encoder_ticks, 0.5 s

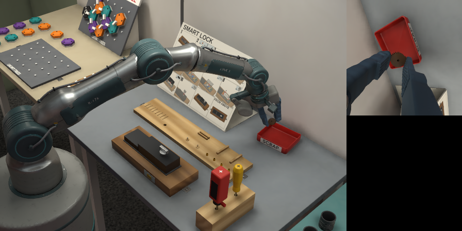R joints 30 63 53 3 43 -78, 752 -405 101, 33 -15 -93, -66 67 -34, 27. Torso joints 249. Camera -527 -959 1158, 63 49 -61, 61 -79 -1
2388,2766,2646,2082,2539,1162,27,249

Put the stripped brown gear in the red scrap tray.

2387,2893,2448,2079,2599,1167,0,249
